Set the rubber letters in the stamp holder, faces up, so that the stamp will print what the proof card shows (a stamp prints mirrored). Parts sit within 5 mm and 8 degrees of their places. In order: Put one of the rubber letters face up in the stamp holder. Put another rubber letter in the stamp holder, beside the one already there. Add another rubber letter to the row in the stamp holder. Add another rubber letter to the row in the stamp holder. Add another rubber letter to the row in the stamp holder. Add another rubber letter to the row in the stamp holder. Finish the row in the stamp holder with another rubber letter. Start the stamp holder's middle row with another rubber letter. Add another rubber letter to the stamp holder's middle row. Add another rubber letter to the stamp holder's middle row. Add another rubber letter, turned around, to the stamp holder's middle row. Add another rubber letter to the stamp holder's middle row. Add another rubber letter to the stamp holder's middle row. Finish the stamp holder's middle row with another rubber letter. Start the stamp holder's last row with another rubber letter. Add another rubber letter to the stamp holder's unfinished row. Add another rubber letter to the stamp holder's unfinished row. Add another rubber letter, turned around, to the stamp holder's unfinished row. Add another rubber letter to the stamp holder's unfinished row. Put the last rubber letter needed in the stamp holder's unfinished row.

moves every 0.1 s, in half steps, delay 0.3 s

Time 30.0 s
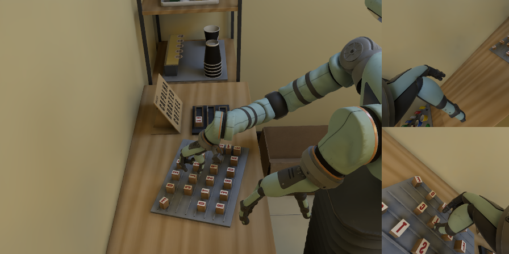C538 R485708464500600500404500527018t513518604i513560605m505537562e556684511 L523626353500600500600500497081t513510603i518411604m503411605e598604304

hold
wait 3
R501498506
hold
hold
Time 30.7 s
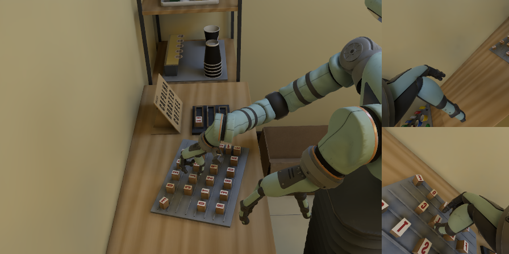C538 R485709464500600500404500527018t513518604i513560605m505537562e556684512 L523626353500600500600500497081t513510603i518411604m503411605e598604304

hold
R502502502
R502510502500502502500
R502516502
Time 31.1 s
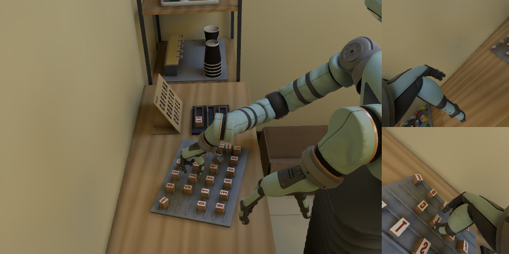C538 R485709464500600500404500527018t513518604i513560605m505537562e556684512 L523626353500600500600500497081t513510603i518411604m503411605e598604304

R502520502500500500500
R502516502
R502508502
R502502502
